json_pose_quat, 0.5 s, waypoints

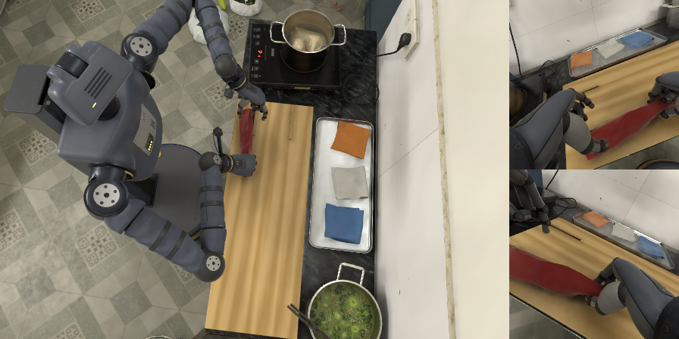R 417 24 778, 1 31 -95, 100 5 3, 1, tips 15 32 124, 17 53 125, 7 44 67, -10 41 60, -21 40 54. L 423 173 838, -6 -34 -94, -100 -2 7, 46, tips 15 -5 124, 15 -88 125, 6 -44 74, -10 -40 66, -21 -39 60. Base. Camera 473 -404 2007, -2 31 -95, 100 9 1
{"right": {"position": [0.417, 0.024, 0.778], "rotation": [0.105, -0.678, -0.718, -0.120], "gripper": 0.001, "thumb": [0.015, 0.032, 0.124], "index": [0.017, 0.053, 0.125], "middle": [0.007, 0.044, 0.067], "ring": [-0.010, 0.041, 0.060], "little": [-0.021, 0.040, 0.054]}, "left": {"position": [0.423, 0.173, 0.838], "rotation": [0.146, 0.706, -0.686, 0.098], "gripper": 0.046, "thumb": [0.015, -0.005, 0.124], "index": [0.015, -0.088, 0.125], "middle": [0.006, -0.044, 0.074], "ring": [-0.010, -0.040, 0.066], "little": [-0.021, -0.039, 0.060]}, "base": [0.000, 0.000, 0.000]}

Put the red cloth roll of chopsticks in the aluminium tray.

{"right": {"position": [0.416, -0.011, 0.778], "gripper": 0.000, "thumb": [0.015, 0.036, 0.123], "index": [0.017, 0.049, 0.124], "middle": [0.007, 0.044, 0.068]}, "left": {"position": [0.416, 0.140, 0.830], "rotation": [0.133, 0.709, -0.685, 0.103], "thumb": [0.016, -0.006, 0.124]}}
